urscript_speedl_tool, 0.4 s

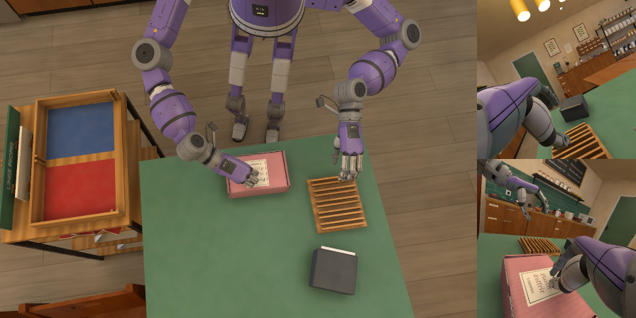R 17 1071 335, 45 89 5, 74 -34 -58, 4, tips 15 37 125, 21 56 126, 4 56 125, -12 57 121. L 268 994 324, -11 83 -54, -10 53 84, 59, tips 15 -10 125, 21 -84 126, 4 -84 125, -13 -85 121. Base. Camera 2005, -2 94 34, 100 2 0

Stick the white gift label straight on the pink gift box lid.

speedl(in_tool([-0.013, -0.005, 0.024, 0.00, 0.00, 0.00]), a=5) # right
rq_move(247) # right
set_thumb([0.000, 0.000, 0.000]) # right
set_index([0.000, 0.000, 0.000]) # right
set_middle([0.000, 0.000, 0.000]) # right
set_ring([0.000, 0.000, 0.000]) # right
speedl(in_tool([0.000, 0.000, 0.000, 0.00, 0.00, 0.00]), a=5) # left
rq_move(97) # left
set_thumb([0.000, 0.000, 0.000]) # left
set_index([0.000, 0.000, 0.000]) # left
set_middle([0.000, 0.000, 0.000]) # left
set_ring([0.000, 0.000, 0.000]) # left
set_base([0.000, 0.000, 0.000])
